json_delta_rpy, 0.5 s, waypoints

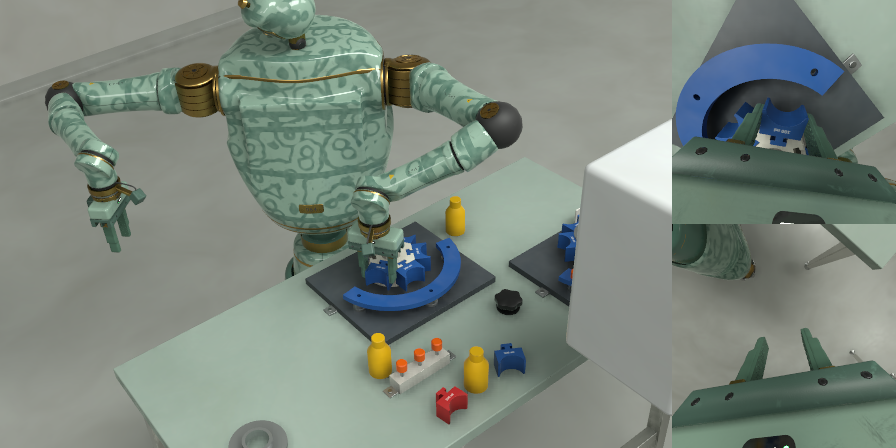R 334 -404 149, 0 0 -100, 99 -12 0, 47. L 356 166 53, 0 1 -100, -35 -94 -1, 54. Base. Camera 1765 278 1244, -80 -11 -59, -7 99 -8

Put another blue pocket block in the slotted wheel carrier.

{"right": {"position": {"x": -0.2, "y": 0.8, "z": 0.4}, "rotation": {"roll": 0.3, "pitch": 0.4, "yaw": -0.5}}, "left": {"position": {"x": 0.8, "y": -0.2, "z": -8.4}, "rotation": {"roll": -0.1, "pitch": 0.3, "yaw": 0.0}, "grip": 0.40}, "base": {"forward": -0.1, "left": -0.2, "turn_left": 0.0}}
